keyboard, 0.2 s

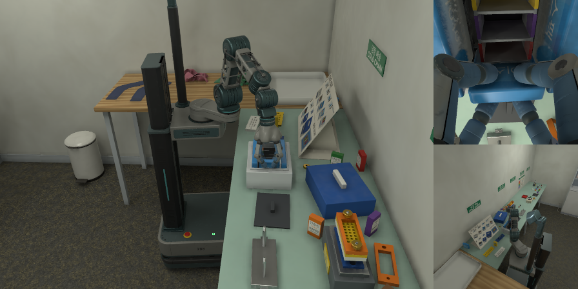R 171 825 1213, 4 97 -23, 61 -20 -77, 31, tips 0 -25 156, 26 0 156, 0 25 156, -25 0 156. Base. Camera 1789, -3 52 86, 100 5 0

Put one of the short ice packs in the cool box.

> d1 f5 s1 i1 x15
